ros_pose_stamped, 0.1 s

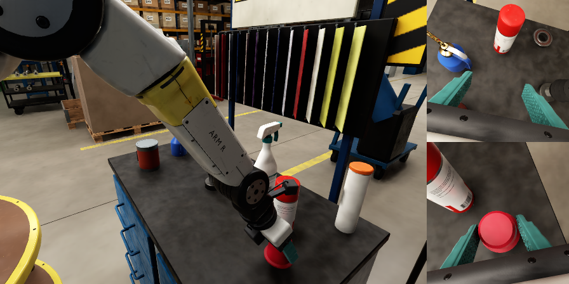R 753 -292 65, 50 -3 -86, -5 -100 0, 62. L 767 288 226, 50 2 -87, 4 -100 0, 86. Camera 389 -540 514, 52 76 -39, 82 -57 -1
right_pose: {position: {x: 0.7534, y: -0.2917, z: 0.0651}, orientation: {x: 0.965, y: -0.026, z: 0.261, w: 0.008}}
right_gripper: {position: 0.0624}
left_pose: {position: {x: 0.7672, y: 0.2884, z: 0.2261}, orientation: {x: -0.966, y: -0.021, z: -0.258, w: 0.003}}
left_gripper: {position: 0.0857}

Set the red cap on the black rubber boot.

right_pose: {position: {x: 0.7533, y: -0.2915, z: 0.0874}, orientation: {x: 0.965, y: -0.026, z: 0.260, w: 0.008}}
right_gripper: {position: 0.0525}
